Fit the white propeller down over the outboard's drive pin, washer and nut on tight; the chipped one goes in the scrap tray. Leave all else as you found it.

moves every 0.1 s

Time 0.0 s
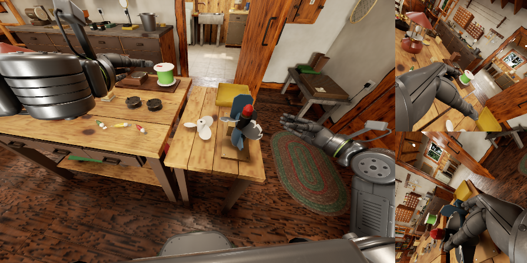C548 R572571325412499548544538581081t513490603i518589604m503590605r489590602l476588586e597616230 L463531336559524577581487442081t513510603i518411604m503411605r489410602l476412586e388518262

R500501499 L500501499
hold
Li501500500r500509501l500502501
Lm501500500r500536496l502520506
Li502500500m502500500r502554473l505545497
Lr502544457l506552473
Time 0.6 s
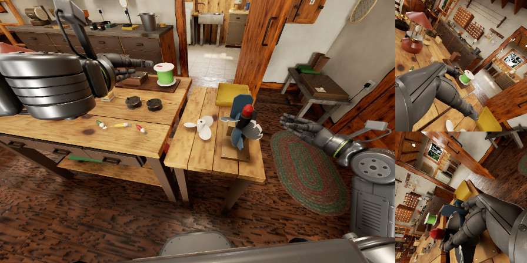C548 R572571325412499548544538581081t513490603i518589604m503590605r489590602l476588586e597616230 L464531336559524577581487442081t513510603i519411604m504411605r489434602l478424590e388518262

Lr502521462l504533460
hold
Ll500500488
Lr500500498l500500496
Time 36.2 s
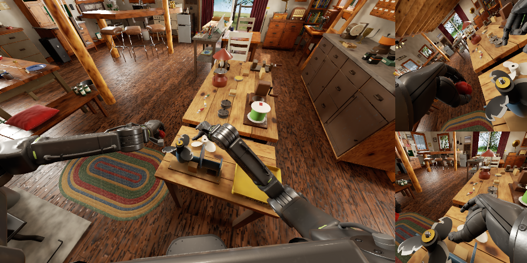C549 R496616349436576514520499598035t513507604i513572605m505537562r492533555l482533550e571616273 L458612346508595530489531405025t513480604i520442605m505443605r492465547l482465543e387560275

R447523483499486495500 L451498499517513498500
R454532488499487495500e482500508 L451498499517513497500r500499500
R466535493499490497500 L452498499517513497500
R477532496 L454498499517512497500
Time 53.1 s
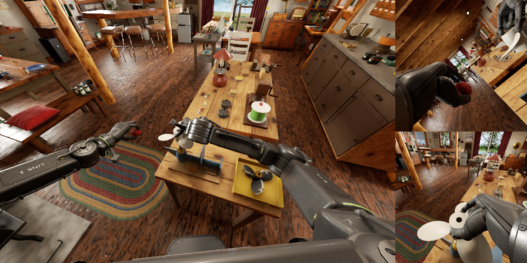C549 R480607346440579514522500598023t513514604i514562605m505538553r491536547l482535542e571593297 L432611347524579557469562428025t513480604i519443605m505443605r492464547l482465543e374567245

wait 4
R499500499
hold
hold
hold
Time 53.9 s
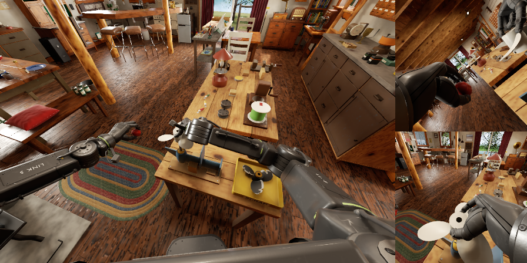C549 R480607345440579513522500598023t513514604i514562605m505538553r491536547l482535542e571593297 L432611347524579556469562428025t513480604i519443605m505443605r492464547l482465543e373567245

R498500498499502497500
R498501498499504495500e495491507
R498503498499503495500
R499505498e502490506
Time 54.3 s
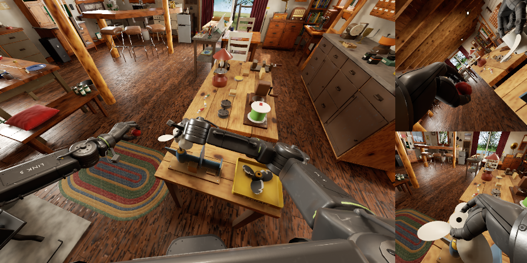C549 R479608345443581514524500597023t513514604i514562605m505538553r491536547l482535542e569592299 L432611347524579557469562428025t513480604i519443605m505443605r492464547l482465543e373567245

R499507498e504494503
R500509498
R500512498
R499516498
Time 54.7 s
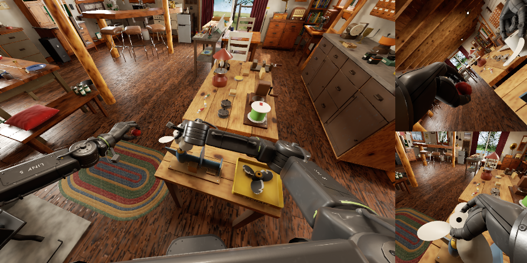C549 R480611345444582514525500597023t513514604i514562605m505538553r491536547l482535542e570591299 L432611347524579556469562428025t513480604i519443605m505443605r492464547l482465543e373567245

R499522498
R499528499
R499531498
R500532498e502510492
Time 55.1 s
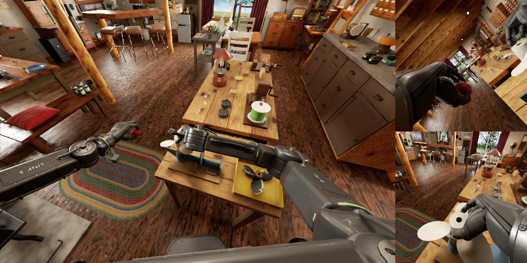C549 R480618345444582514525500597023t513514604i514562605m505538553r491536547l482535542e570595296 L432611347524579556469562428025t513480604i519443605m505443605r492464547l482465543e374567245

R499528498e502508494
R500523498e501506495
R499514498
hold
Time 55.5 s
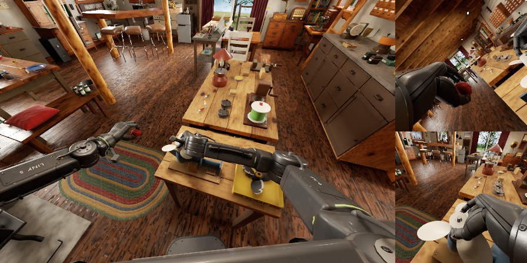C549 R479627345444582514525500597023t513514604i514562605m505538553r491536547l482535542e570598294 L432611347524579556469562428025t513480604i519443605m505443605r492464547l482465543e373567245

R499502498
hold
hold
hold
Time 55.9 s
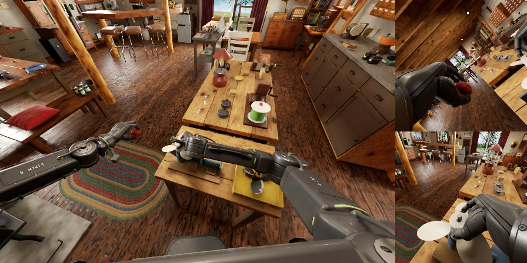C549 R479628345444582514525500597023t513514604i514562605m505538553r491536547l482535542e570598294 L432611347524579556469562428025t513480604i519443605m505443605r492464547l482465543e373567245

R500500499
R500503499
R499505498
R499506498
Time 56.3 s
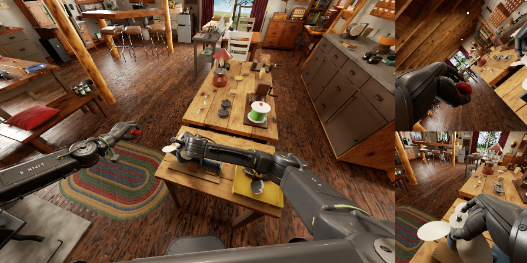C549 R480629345444582514525500597023t514514604i514562605m505538553r491536547l482535542e570598294 L432611347524579556469562428025t513480604i519443605m505443605r492464547l482465543e373567245

R499507498
R499507498
hold
R499499499
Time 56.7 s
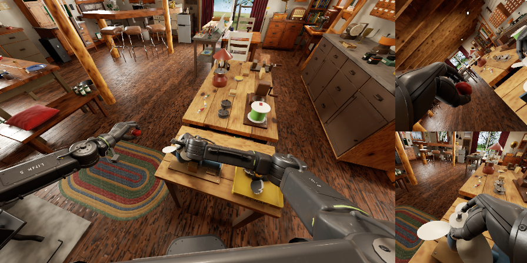C548 R479631345444582514525500597022t515514604i514562605m505538553r491536547l482535542e570599294 L432611347524579557469562428025t513480604i519443605m505443605r492464547l482465543e373567245

R499498499
hold
hold
hold
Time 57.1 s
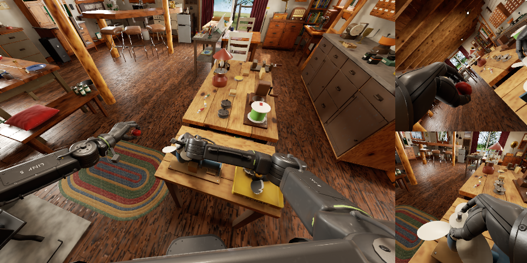C549 R480630345444582514525500597023t515514604i514561605m505538553r491536547l482535542e570599293 L432611347524579556469562428025t513480604i519443605m505443605r492464547l482465543e374567245

hold
Rt502517497i501485497
Rt500505499i500495499
Rt500499500i500501500
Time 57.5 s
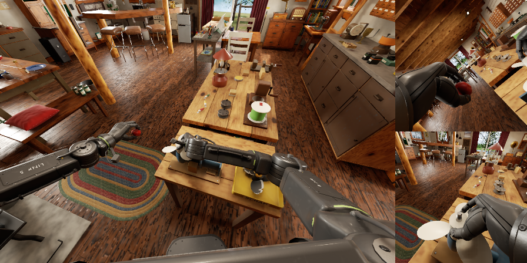C549 R480630345444582514525500597023t514514604i513562605m505538553r491536547l482535542e570599293 L432611347524579557469562428025t513480604i519443605m505443605r492464547l482465543e373567245

R499498498t500499500
Rt500498500i500501500
R499496499t500498500i500502500 Li500509498m499506498
R499492499t500494500i500506500m500499502r500500501l500500501
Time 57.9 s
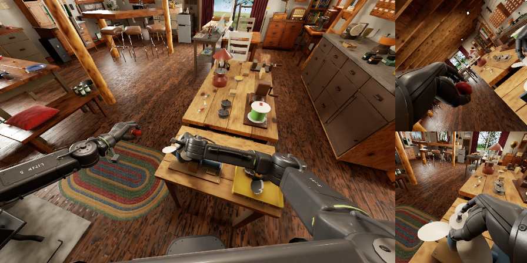C549 R480630345444582514525500597027t514511604i513564605m505538553r491536547l482535542e570599294 L432611347524579557469562428025t513480604i519443605m505443605r492464547l482465543e373567245

R499486499t499490500i500512500m500500505r500499503l500499503
R499478498m500500505l501498505
R502471498500501500500t499495500m500500505r500499505l500499503
R513471493500505501500m500500504l501498503
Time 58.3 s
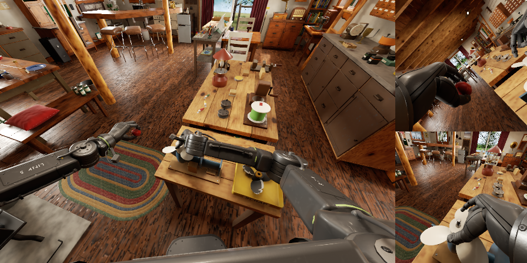C549 R480623345444582514525500597042t513502605i513576605m505537558r491535550l482533546e570597295 L432611347524579557469562428025t513480604i520443605m504443605r492464547l482465543e373567245

R528475488501509501500m500499504r500500503l501499502e524492497
R543482484502511501500l501499502e537494490
R554486483502512502500r500500502e548485489
R560490488502513502500l500500501e554474489
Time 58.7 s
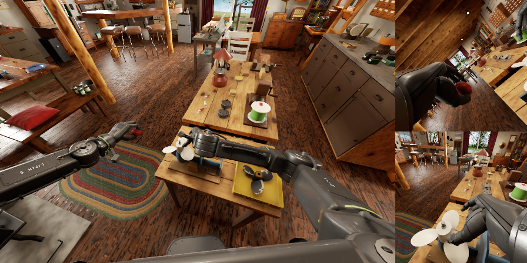C549 R492616342445580522536499593042t513502605i513576605m505536562r491534554l482532549e580594293 L432611347525579556469562428024t513480604i520443605m504443605r492464547l482465543e374567245

R562492495502514502500e554467489
R563494503501515502500r500500501e550470484
R563495508501515502500l500501501e547477478
R563497508501513502500r500499501e545480472
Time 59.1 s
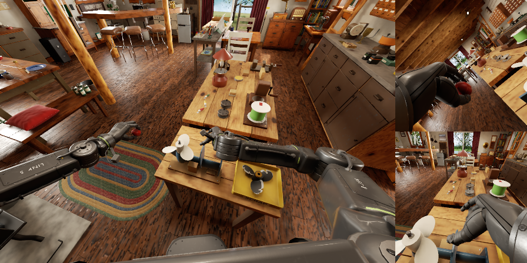C549 R513613342447578532550499586042t513502605i513576605m505536562r491534555l482532550e596585288 L432611347524579556469562428024t513480604i520443605m504443605r492464547l482465543e373567245

R563498505502512501500e543481468
R564501501502511501500e542480464
R564503497502511501500
R563507493501511501500
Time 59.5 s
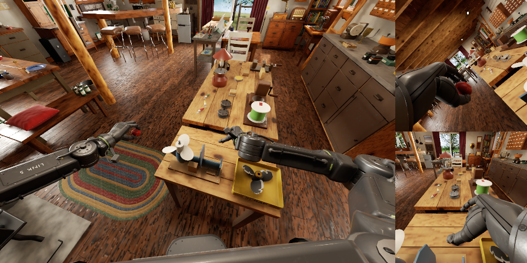C549 R534613344450577541561498579042t513502605i513576605m505536562r491533556l482533550e610579277 L432611347524579556469562428024t513480604i520443605m504443605r492464547l482465543e373567245

R561510489501511501500
R560515485501511501500
R559519483502511502500
R556523480502511502500
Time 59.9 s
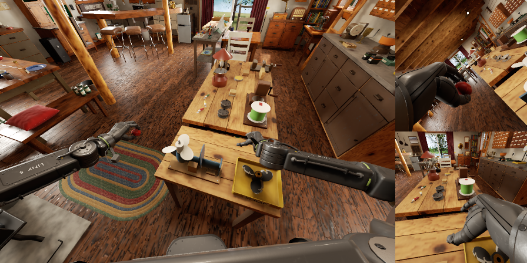C548 R555618341454575548571498571042t513502605i513576605m505536562r491533556l482533550e621572263 L431611348524579556469562428024t513480604i520443605m504443605r492464547l482465543e373567245

R553527477501511501500
R546529469501510501500
R539532461501510501500
R531534455501510501500
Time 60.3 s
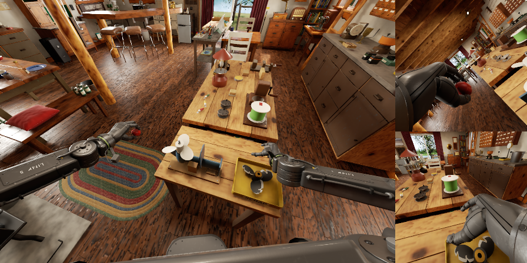C548 R572627332459573554579499562042t513502605i513576605m505536562r491533556l482533550e625565252 L431611348524579556469562428024t513480604i520443605m504443605r492464547l482465543e373567245

R525534454501510501500
R518529462501507501500 Lt502483495i498510497m501507498
R512522473500505501500
R507516482500503500500e499507495
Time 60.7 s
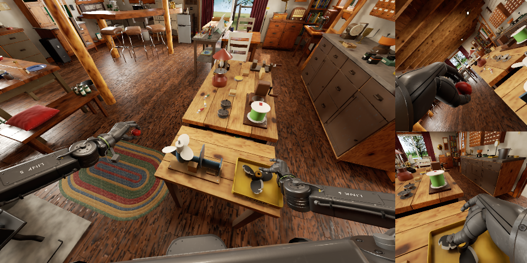C548 R579637320463572559584499554042t513502605i513576605m505536562r491533556l482533550e626563248 L431611348524579556469562428025t513480604i520443605m505443605r492464547l482465543e373567245

R505513486500502500500e500509491
R505512487500502500500e500512486
R506511487500503500500e500512485
R507512486500503500500e499513483
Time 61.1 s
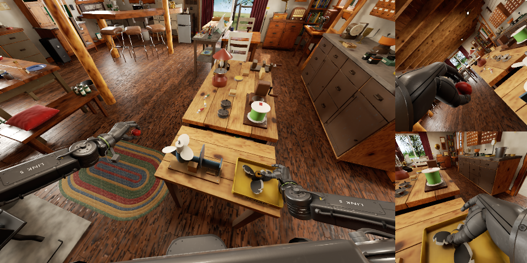C548 R581641316464572560585500552042t513502605i513576605m505536562r491533556l482533550e627566244 L431611348524579556469562428025t513480604i520443605m505443605r492464547l482465543e373567245

R508517484501504500500e498519479
R510524482501507501500e495527474
R509524483501507501500e494528474
R506516488
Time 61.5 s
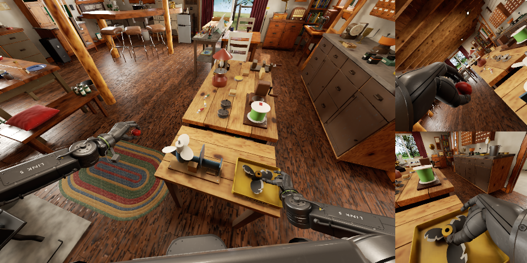C548 R584647311467571562588500547042t513502605i513576605m505536562r491533556l482533550e626573236 L431611348524579556469562428025t513480604i520443605m505443605r492464547l482465543e373567245

hold
hold
hold
hold
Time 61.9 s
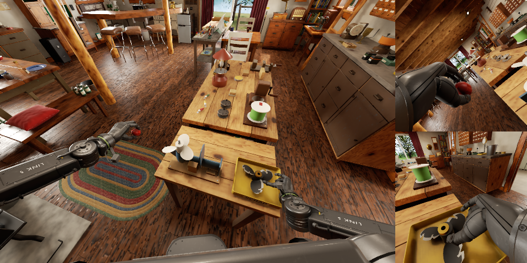C548 R585649310468571563589500545042t513502605i513576605m505536562r491533556l482533550e625575234 L431611348524579556469561428025t513480604i520443605m505443605r492464547l482465543e373567245

R495506504t500503500i500496500
R490512511t500508500i500494500e486535485
R486520518t500509500e477551480
R484523522t500504500i500494500e470558481
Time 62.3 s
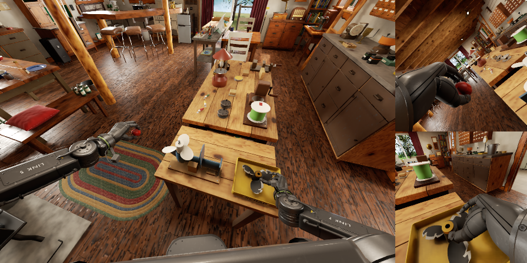C548 R582654314468571563589500545032t513509605i513571605m505536562r491533556l482533550e622584230 L431611348524579557469562428025t513480604i520443605m505443605r492464547l482465543e373567245

R484523521t499502500i499496500e469552488
R486520518t500498500i500499500e474541496
R491513511t500505500i500494500r500500499l501500499
Rt500501500i500499500r500501500l501500500
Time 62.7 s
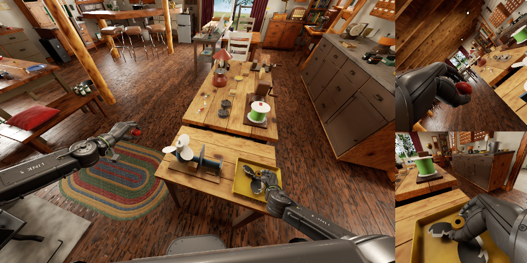C548 R579660320468571563589500545030t513509605i513567605m505536562r491533556l482533550e613598227 L431611348524579556469562428025t513480604i520443605m505443605r492464547l482465543e373567245

Rt500505500i500494500
Rt500500499i500502500
Rt500500499
Rt500499500
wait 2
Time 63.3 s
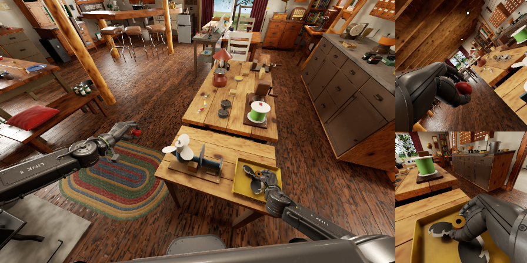C548 R579660320468571563589500545027t513512604i513567605m505536562r491534556l482533550e613598227 L431611348524579556469562428025t513480604i520443605m505443605r492464547l482465543e373567245

R500500499
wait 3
R499501498t500503500i500497500
R500501497t500506500i500495500e496505498
Re496505498
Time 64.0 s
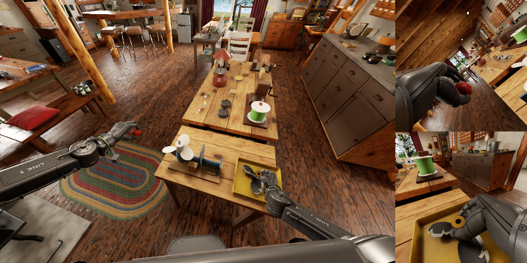C548 R579660320468571563589500545024t513514605i513564605m505536562r491534556l482533550e612599226 L431611348524579556469562428025t513480604i520443605m505443605r492464547l482465543e373567245

R499501498t500505500i500495500
Rt500504500i500495500 Lt503483495
Rt500504500i500495500
Rt500504500i500495500
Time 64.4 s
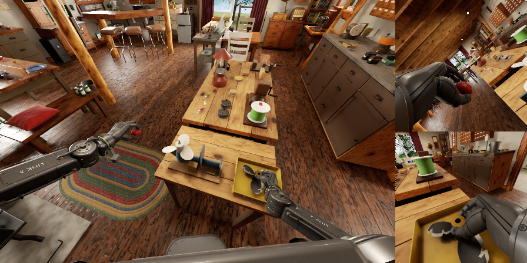C548 R579660320468571563589500545016t513519605i513559606m505536562r491534556l482533550e612599225 L431611348524579556469562428025t514480604i520443605m505443605r492464547l482465543e373567245

Rt500501500i500498500
Rt500506498i500493498m500500499r500500499l500500499
Rt501512497i501488497m500500497r500500497l500500498
R499498498t501513496i501486496
